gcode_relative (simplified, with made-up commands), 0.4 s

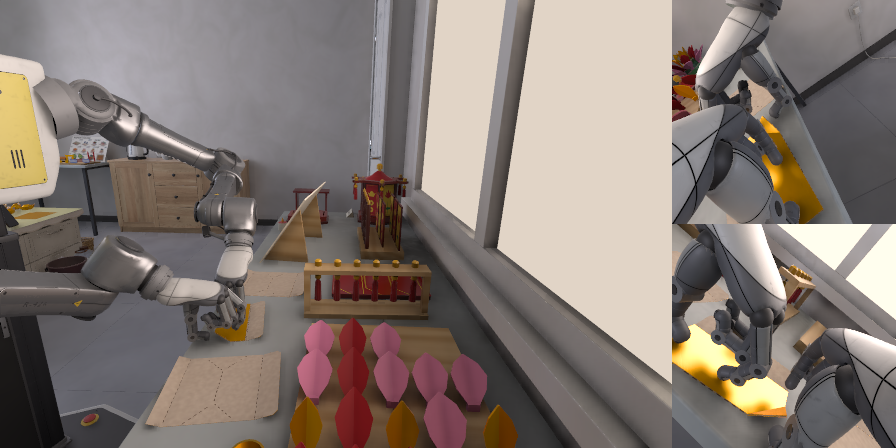R 541 137 16, 22 15 -96, 80 54 26, 26, tips 15 21 122, 17 80 123, 7 47 80, -11 44 72. L 490 222 5, 1 -1 -100, -44 90 -1, 27, tips 15 -21 122, 17 -81 123, 7 -47 80, -11 -44 71. Base. Camera 975 -334 412, -37 89 -27, 92 38 2

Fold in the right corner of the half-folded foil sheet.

T1 G91 G1 X11.1 Y20.4 Z3.2 A-0.1 B0.2 C0.7 S26.4
T2 G91 G1 X0.0 Y0.0 Z0.0 A0.0 B0.0 C0.0 S27.7
T2 M100 (thumb) 0.1 -0.1 1.1
